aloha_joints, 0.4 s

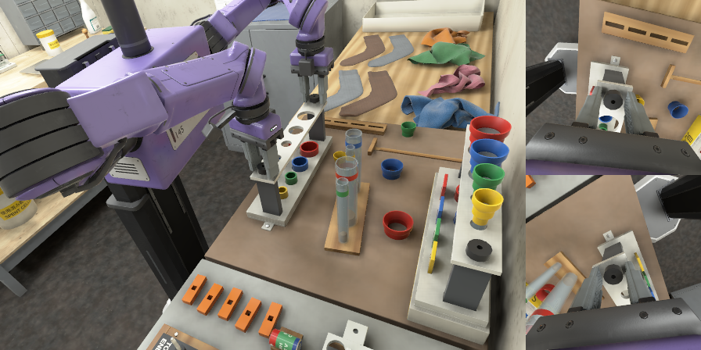R joints 131 41 68 132 -37 -90 41, 334 -94 152, 1 0 -100, -92 39 0, 38. L joints 127 62 66 130 -38 -105 -1, 375 202 152, 0 0 -100, 99 -14 0, 37. Torso joints 720. Base. Camera 579 -599 583, -35 70 -63, 93 32 -16
[2.209, 1.090, 1.160, 2.277, -0.669, -1.837, -0.011, 0.39, 2.278, 0.713, 1.182, 2.299, -0.647, -1.568, 0.711, 0.40, 0.720, 0.000, 0.000, 0.000]

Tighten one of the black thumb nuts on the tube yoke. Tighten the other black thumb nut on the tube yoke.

[2.242, 1.079, 1.126, 2.271, -0.666, -1.818, 0.155, 0.39, 2.243, 0.717, 1.217, 2.287, -0.638, -1.608, 0.549, 0.40, 0.720, 0.000, 0.000, 0.000]
